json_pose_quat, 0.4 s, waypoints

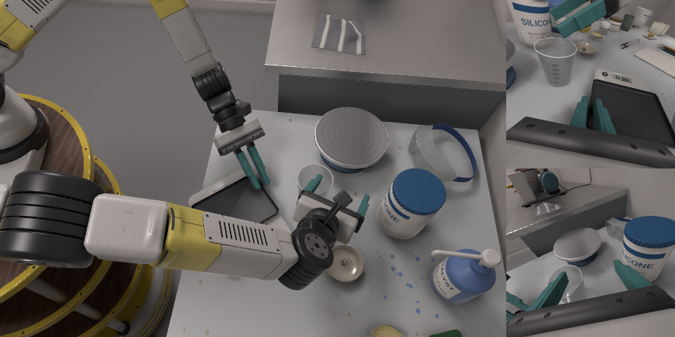R 836 101 121, 29 78 -55, 94 -35 0, 94. L 657 147 40, 51 -63 -58, -77 -64 2, 15. Camera 731 -297 847, -10 51 -86, 99 14 -3
{"right": {"position": [0.836, 0.101, 0.121], "rotation": [0.271, -0.722, -0.502, -0.391], "gripper": 0.094}, "left": {"position": [0.657, 0.147, 0.040], "rotation": [0.202, 0.805, -0.376, 0.412], "gripper": 0.015}}

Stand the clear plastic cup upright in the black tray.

{"right": {"position": [0.820, 0.099, 0.123], "gripper": 0.110}, "left": {"position": [0.655, 0.150, 0.050]}}
